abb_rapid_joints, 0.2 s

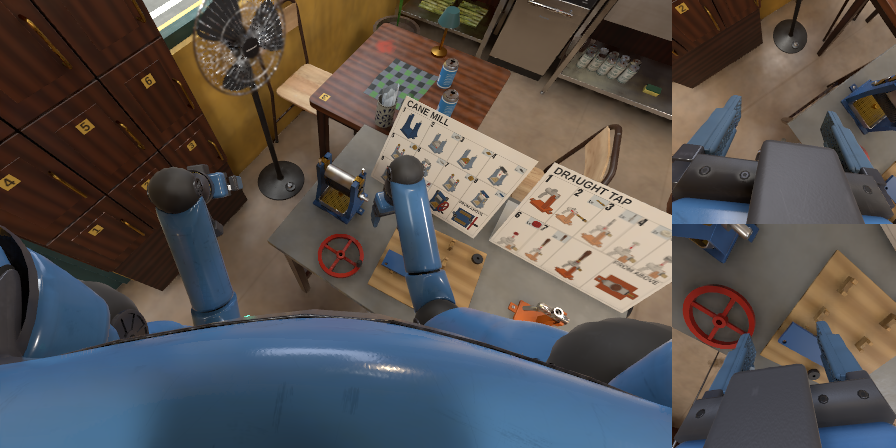R joints -14 9 101 0 -110 -5, 473 -119 964, 0 0 -100, 33 -95 0, 72. L joints 15 -5 142 0 -102 0, 445 313 1125, 55 15 -82, 26 -97 0, 94. Torso joints 804. Base. Camera 92 4 1708, 43 3 -90, 7 -100 0
T_ROB_R: MoveAbsJ [-13.7,8.8,101.0,0.2,-109.6,-5.3], vmax, fine, tool0;
T_ROB_R: g_MoveTo 72.4;
T_ROB_L: MoveAbsJ [15.0,-5.1,141.6,0.0,-101.6,0.0], vmax, fine, tool0;
T_ROB_L: g_MoveTo 94.0;
Set_torso [803.9];
Set_base [0.0,0.0,0.0];

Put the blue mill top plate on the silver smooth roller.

T_ROB_R: MoveAbsJ [-10.5,1.0,104.5,-0.1,-105.6,-26.1], vmax, fine, tool0;
T_ROB_L: MoveAbsJ [15.0,-5.2,141.7,-0.1,-101.6,0.1], vmax, fine, tool0;
Set_base [0.0,0.1,0.0];
